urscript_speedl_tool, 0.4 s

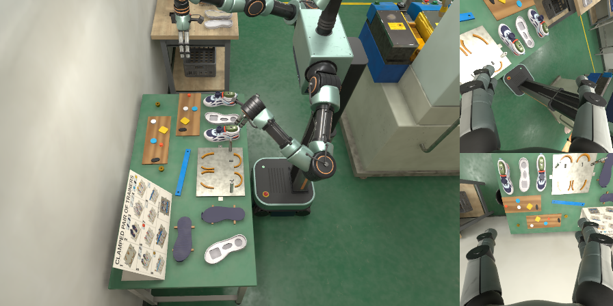R -170 844 1100, 0 100 0, 2 0 -100, 126, tips 0 -75 146, 12 74 147, -12 74 147. L 97 1012 878, -1 78 63, 53 -53 66, 126, tips 0 75 145, 12 -74 147, -12 -74 147. Base. Camera 2323, 2 84 54, 100 -2 0

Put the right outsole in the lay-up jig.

speedl(in_tool([-0.001, 0.000, -0.001, 0.00, 0.00, 0.00]), a=5) # right
rq_move(0) # right
set_thumb([0.000, 0.000, 0.000]) # right
set_index([0.000, 0.000, 0.000]) # right
set_middle([0.000, 0.000, 0.000]) # right
speedl(in_tool([-0.081, -0.271, 0.101, 0.60, -0.35, 1.16]), a=5) # left
rq_move(0) # left
set_thumb([0.000, 0.000, 0.000]) # left
set_index([0.000, 0.000, 0.000]) # left
set_middle([0.000, 0.000, 0.000]) # left
set_base([0.000, 0.000, 0.000])
